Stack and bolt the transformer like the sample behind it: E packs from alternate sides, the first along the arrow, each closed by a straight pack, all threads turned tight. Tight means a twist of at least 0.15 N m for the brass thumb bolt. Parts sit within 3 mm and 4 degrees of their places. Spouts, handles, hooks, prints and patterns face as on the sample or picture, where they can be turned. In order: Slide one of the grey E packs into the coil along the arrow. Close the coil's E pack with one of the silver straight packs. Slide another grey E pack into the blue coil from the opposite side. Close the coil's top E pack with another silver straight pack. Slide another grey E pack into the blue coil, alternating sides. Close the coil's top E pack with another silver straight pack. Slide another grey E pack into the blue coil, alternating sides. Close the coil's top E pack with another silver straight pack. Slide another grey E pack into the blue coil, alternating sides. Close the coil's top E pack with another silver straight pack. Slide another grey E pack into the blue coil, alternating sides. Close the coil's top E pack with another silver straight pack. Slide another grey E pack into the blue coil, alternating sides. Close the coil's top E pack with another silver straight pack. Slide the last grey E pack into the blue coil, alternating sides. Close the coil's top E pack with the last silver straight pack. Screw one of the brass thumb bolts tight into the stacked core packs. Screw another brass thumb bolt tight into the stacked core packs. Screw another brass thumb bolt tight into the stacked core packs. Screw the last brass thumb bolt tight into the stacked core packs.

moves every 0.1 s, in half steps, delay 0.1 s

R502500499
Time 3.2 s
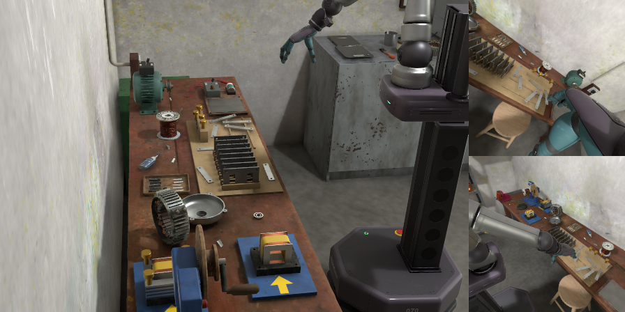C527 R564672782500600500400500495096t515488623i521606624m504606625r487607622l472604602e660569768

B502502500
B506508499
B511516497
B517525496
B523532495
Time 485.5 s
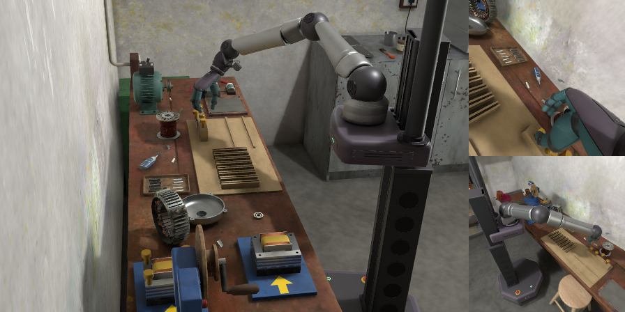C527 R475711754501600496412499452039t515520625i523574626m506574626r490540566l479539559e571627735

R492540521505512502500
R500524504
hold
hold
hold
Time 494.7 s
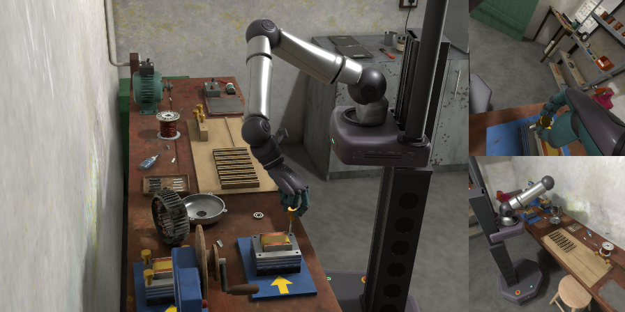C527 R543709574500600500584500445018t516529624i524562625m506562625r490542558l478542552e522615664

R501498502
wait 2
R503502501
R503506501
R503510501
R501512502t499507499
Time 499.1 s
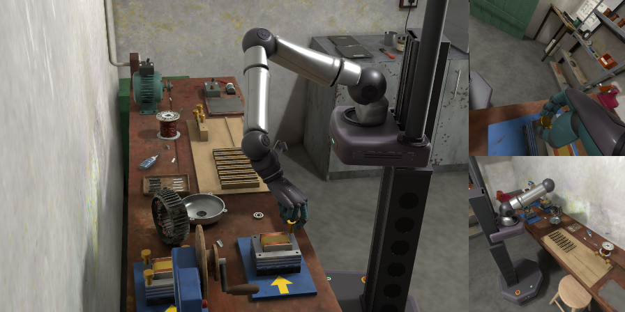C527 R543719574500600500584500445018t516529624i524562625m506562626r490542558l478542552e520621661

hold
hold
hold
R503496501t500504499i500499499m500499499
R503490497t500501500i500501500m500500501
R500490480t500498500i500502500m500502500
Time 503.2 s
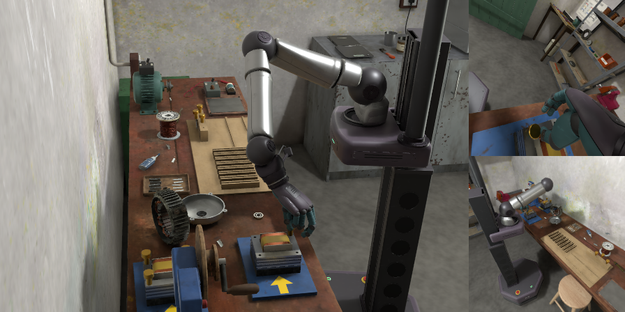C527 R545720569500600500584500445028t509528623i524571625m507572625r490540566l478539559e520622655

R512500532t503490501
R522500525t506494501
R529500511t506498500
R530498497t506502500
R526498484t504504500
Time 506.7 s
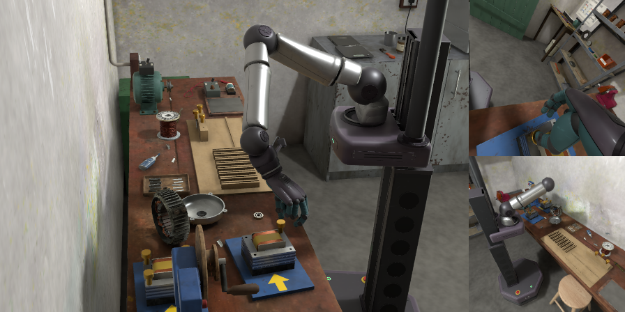C527 R541716574500600500584500445040t516516624i524571625m507571625r490540566l478539559e521619662

R470498516t500505501
R483500512t500506501
R494500505
hold
R501500502
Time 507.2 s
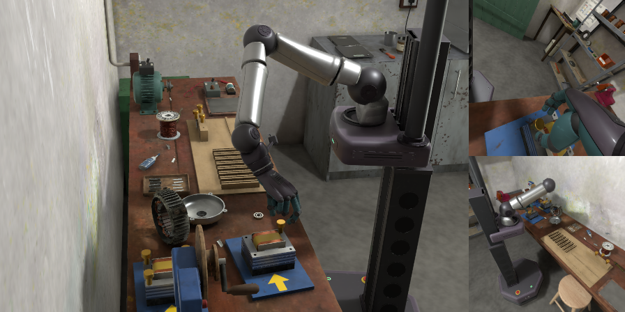C527 R536715577500600500584500445040t515519625i524574625m507574625r490540566l478539559e521620665

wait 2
R502518504t500503500i500498500m500498500
R502536504t500506499l501500500
R502534504t501518496i499492499m499492498r500500498l501500498
R501516502t500505500i500496500m500495500r500500501l501500500
Rt500501501i500496501m500496501r500500501l500500501
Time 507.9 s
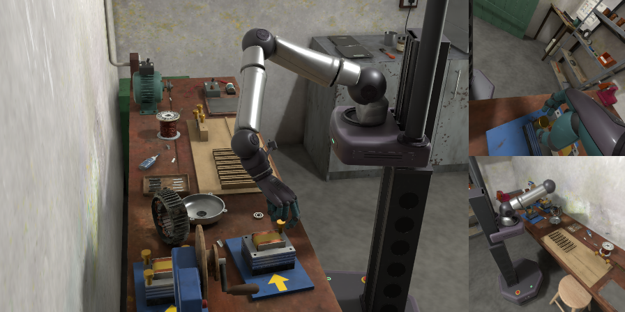C527 R536720577500600500584500445029t515527623i523570625m506571625r490540565l479539559e520623664

Rt499494501i501498501m500497501
R503500501i500495500m500495500
Ri500494500m500495500
Ri500494500m500495500
Ri500494500m500499500
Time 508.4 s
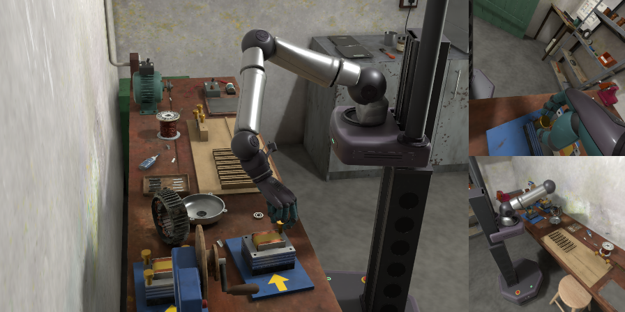C527 R536721577500600500584500445024t515524624i524563626m506563625r490540566l479539560e520623664

Rt501509499i499495498m500496498r500500499
Rt502523494i498489496m499489495r500500497l500500498
Rt504535486i497483492m499483491l501500497
Rt504534485i497482492m499483491r500500497
Rt504534485i496480492m499481491r500500497l501501497
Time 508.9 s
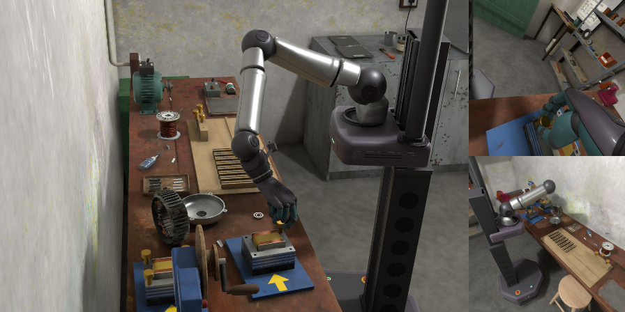C527 R536721577500600500584500445015t515530623i524560625m506561625r490540564l479539558e520623664

Ri496480492r500500497
Rr500500497l500500498
Rr500500497l500500498
Rt503531487i495483493m501484492l500500498
Rt504534485i494482492m501482491r500501497l500501498
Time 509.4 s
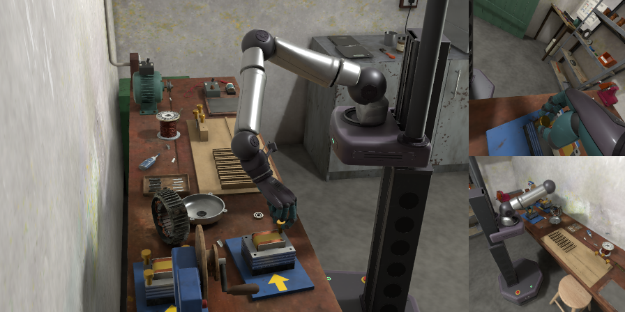C527 R536721577500600500584500445013t515531623i526558625m504560625r490540560l479540554e520623664

Rt504534484l500501498
R501498502500502500500i497480491
R499498503500514500500r500501499l500501499
R500498504500530500500
R502498504500546500500i494482492r499502499
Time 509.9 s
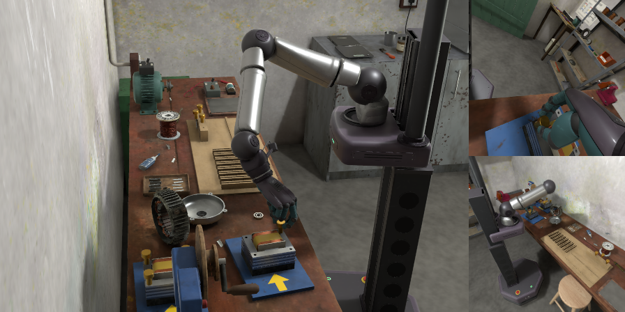C527 R536721577500600500582499443014t515530624i527558625m510561625r490541557l478541551e520623664

R502498504500556500500
R502498504500562500500t506534484i493484493m495479489
R502498504500564500500t508534484
R501498502500564500500t511534485
R498498501501564502500
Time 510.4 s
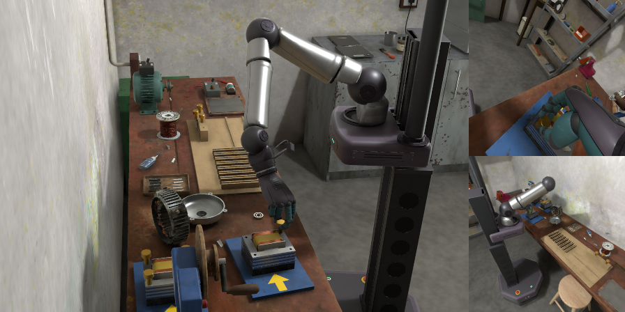C527 R536721577501600500553499415013t512531623i525557625m502560625r490543556l478542551e523615668

R500498500501564502500t509534484i495481491m504484491
R501498502500562500500
R501498502500562500500
R498498501500562500500
R498498501501564502500
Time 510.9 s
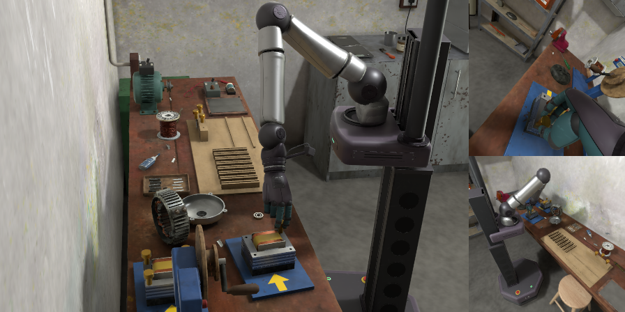C527 R536721577501600500508500400013t514531623i521561626m500557624r490543556l478542551e530601661

R499498503501564502500t506533484i499477490m505485492
R499498503501564502500
R499498503501560502500i500479491
R502498504501548502500
R503498505501536502500
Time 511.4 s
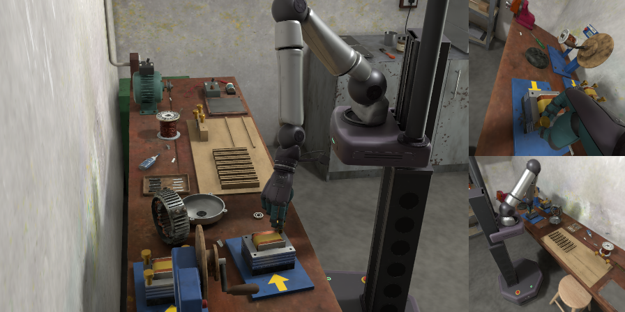C527 R536721577501600500460500408015t513530623i520560625m505558625r490543556l478542551e540590643

R504498505501526502500
R503498503500522500500
R503498503500520500500
R502498504502522499500
R502498504502534499500
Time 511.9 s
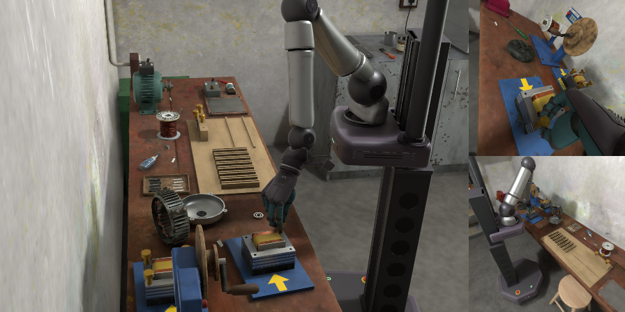C527 R536721577500600499441499419014t510531623i523559625m505559625r490543556l478542551e545588635

R502498504502548499500t512534485i497480491
R503498505500546500500
R504498505500534500500
R504498505502526499500t515534485m499481490
R503498503502522499500
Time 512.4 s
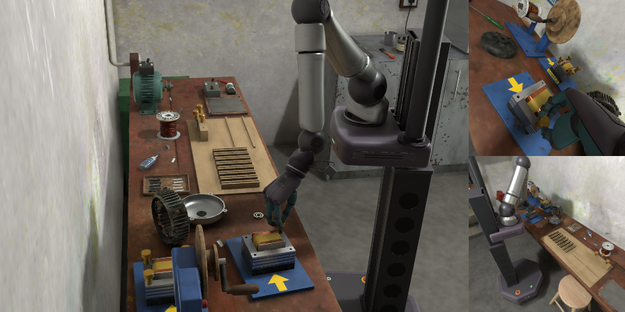C527 R535721577500600499421499439012t508531622i527556625m506560625r490543556l478542551e551586627

R503498503502522499500t516533484i493482491
R503498503502520499500
R503498503502522499500t518534484i493481491
R504498505500522500500
R504498505500522500500
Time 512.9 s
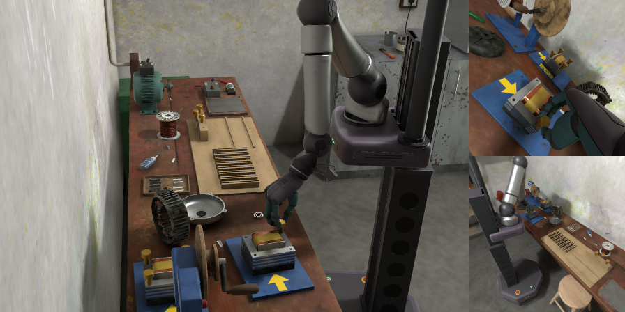C527 R535721577500600500412500453012t508531623i526557625m507561625r490543556l478542551e555586622

R503498503499522498500t519535483m498479489
R503498503501522497500
R503498503501522497500t520535483i493480490m500481489
R503498501500520500500i493478489m504486492
R502498499500522500500i491477488
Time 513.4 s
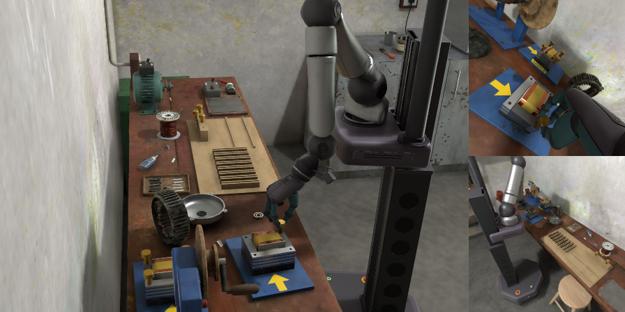C527 R536721577500600500405500468008t510533623i528557625m501555623r490543556l478542551e557586619

R501498497500522500500
R502498495500522500500
R503500501500498500500
hold
hold
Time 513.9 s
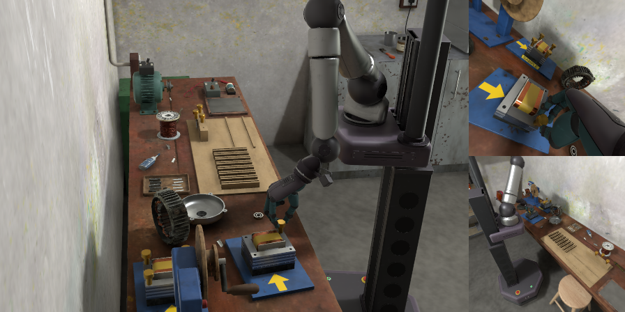C527 R535721578499600500402499480010t512533623i528560626m504555623r490543556l478542551e559587617

R502498499t517533483m501488494
hold
R503498501500500500500
Ri491471485m499489494
hold
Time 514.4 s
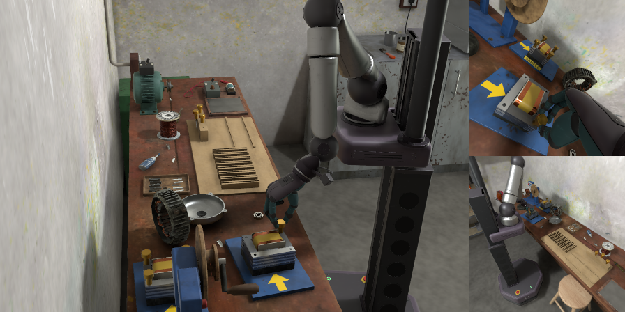C527 R535721579499600500403499476011t515532623i528561626m506554624r490543556l478542551e558586617

hold
Ri495471486m501491494
hold
R503498501500500500500
hold
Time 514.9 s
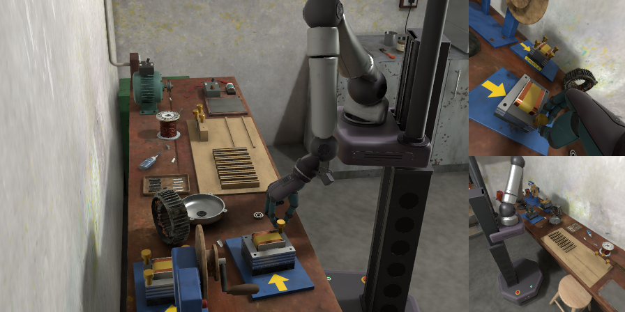C527 R535721578499600500403499475011t515532623i523563626m505554623r490543556l478542551e558586617

Ri497471487m500493497
hold
Rt513531485i497474488m499495497
Rt506515495i498488496m499498498
Rt500499500i498500500m500502500
Rt500497500i497502500m501505502
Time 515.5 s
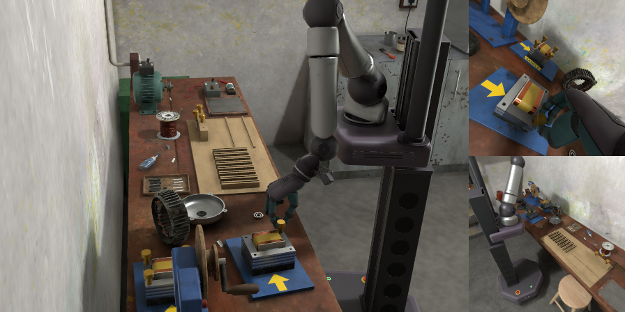C527 R535721579499600500403499475010t516532623i526563626m505550621r490543556l478542551e558586618

Rt501495500i498504500m501507502
Rt501488500i499511499m501520503r500499502l500499501
Rt500490500m501525503r500498506l500500503
Rt499494501i501505499m500522502r500499505l500499504
Rt499499501i501500500m500506501l501498506
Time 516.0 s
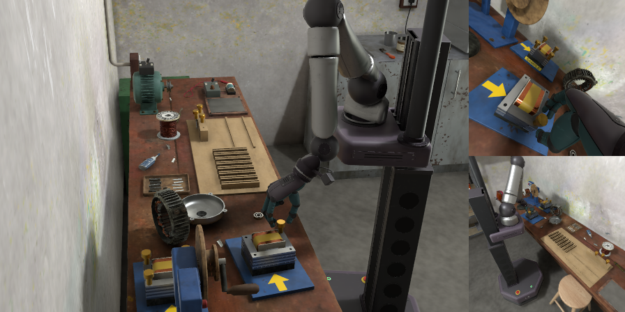C527 R535721578499600500403499475035t516521624i522574626m507569624r490542558l478541552e558586617

Ri501498500m500498501r500500502
Rm500495500r500500502
Rr500500502l500500502
Rr500500502
Rr500500502
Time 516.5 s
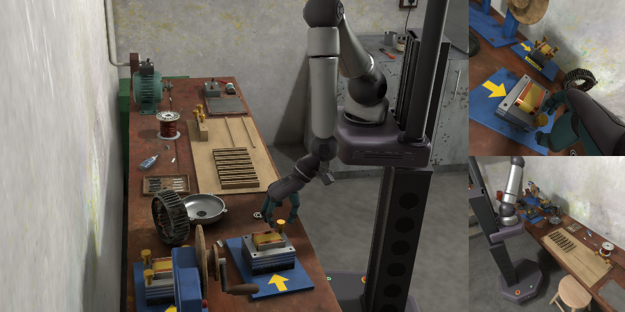C527 R535721578499600500403499475038t515520625i524573626m507573625r490541564l478539559e558586617

hold
Rr500499501l501500500
Rt500499500i500501500m500501500
R501488502r500499501
R501474502499502498500
R496452520
R487434548501502497500
R474440587504502498500
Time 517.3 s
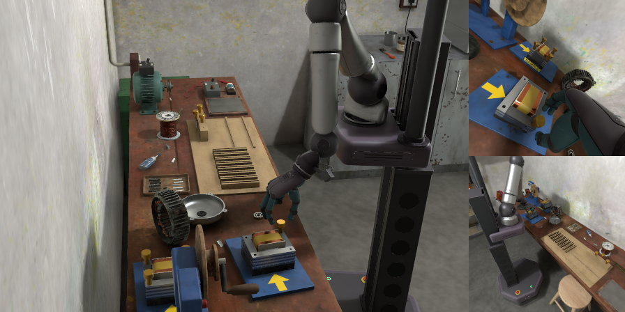C527 R535717579500600500403500476040t515519625i524574626m507574625r490540566l479539559e561583620

R463462620505504496500
R457486641507504492500
R453496651508506490500
R452500654508508488500
R451500657504510485500
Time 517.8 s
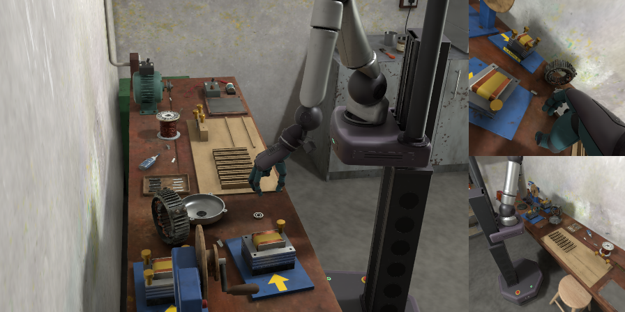C527 R527709604504600504402505479040t515519625i524574626m507574625r490540566l479539559e566573638

R449502658501510482500
R448502660497510479500
R449500662492512477500
R448500665488512475500
R450500664481512473500e472520588
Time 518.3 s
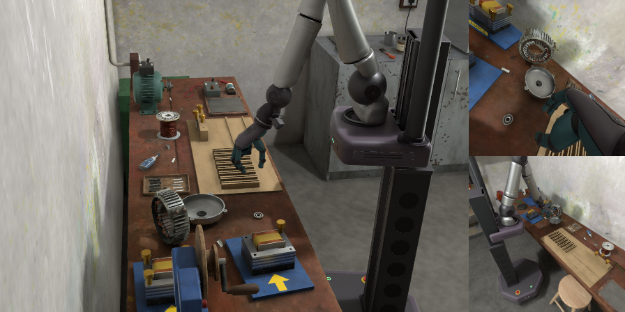C527 R515709639519598503403519486040t515519625i524574626m507574625r490540566l479539559e564572656

R450502664477512473500e463528583
R450500659473512475500e457538584
R452500659472510478500e452548586
R453500656474508481500
R456502652474504486500
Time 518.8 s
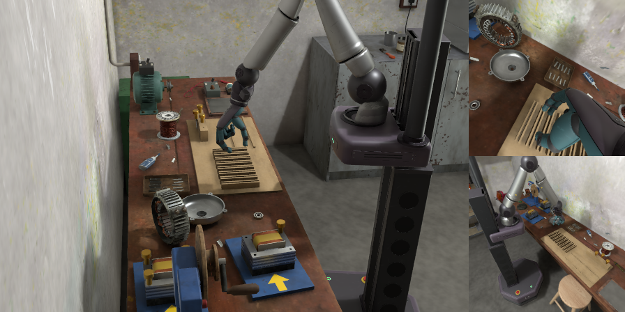C527 R503710674538591484408537490040t515519625i524574626m507574625r490540566l479539559e555579675

R458502647477502493500
R460502644482500499500
R460498639488498508500
R461498635495494513500
R463498629503492521500
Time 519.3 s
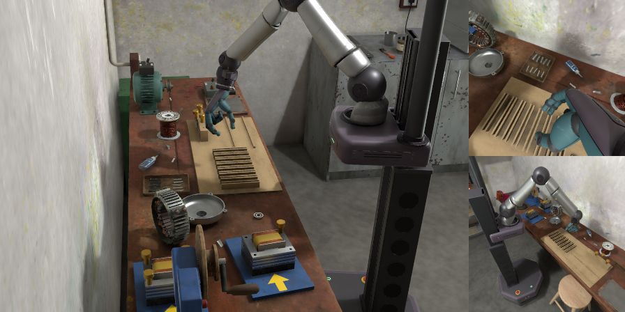C527 R493710706542585469409539485040t515519625i524574626m507574625r490540566l479539559e548593695

R464498627510490526500
R465498624516488530500
R466496623520486535500
R468496622523486536500
R468496622526488537500
